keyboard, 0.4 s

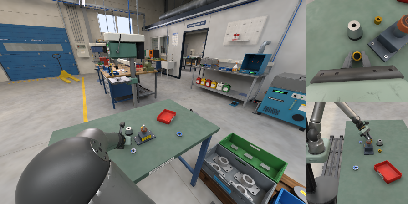R -181 550 516, 3 73 68, 100 0 -4, 27. Camera 568, 0 45 89, 100 0 0

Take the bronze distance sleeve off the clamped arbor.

> z15
